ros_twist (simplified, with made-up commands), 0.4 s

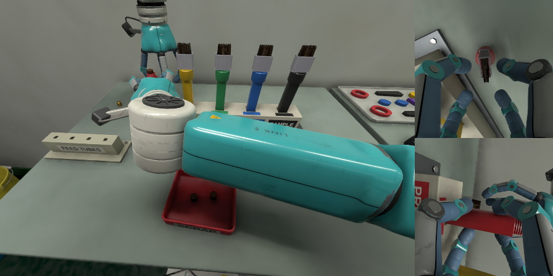R 437 201 95, 81 52 -27, 53 -48 70, 39, tips 0 -25 123, 21 0 123, 0 27 123, -24 0 123. L 525 217 81, 0 1 -100, 86 51 1, 41, tips 0 27 123, 27 0 123, 0 -27 123, -27 0 123. Base. Head 12 46. Camera 155 17 269, 68 15 -72, 22 -98 0

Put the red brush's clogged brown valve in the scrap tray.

right_twist: {linear: {x: 0.000, y: 0.000, z: 0.000}, angular: {x: 0.00, y: 0.00, z: 0.00}}
right_gripper: {position: 0.041}
right_thumb: {thumb_x: 0.000, thumb_y: 0.000, thumb_z: 0.000}
right_index: {index_x: 0.005, index_y: 0.000, index_z: 0.001}
right_middle: {middle_x: 0.000, middle_y: 0.000, middle_z: 0.000}
right_ring: {ring_x: 0.012, ring_y: 0.000, ring_z: 0.001}
left_twist: {linear: {x: -0.012, y: -0.002, z: 0.086}, angular: {x: 0.00, y: 0.00, z: -0.68}}
left_gripper: {position: 0.041}
left_thumb: {thumb_x: 0.000, thumb_y: 0.000, thumb_z: 0.000}
left_index: {index_x: 0.000, index_y: 0.000, index_z: 0.000}
left_middle: {middle_x: 0.000, middle_y: 0.000, middle_z: 0.000}
left_ring: {ring_x: 0.000, ring_y: 0.000, ring_z: 0.000}
cmd_vel: {linear: {x: 0.000, y: 0.000}, angular: {z: 0.000}}
head: {pan: 0.00, tilt: 0.00}
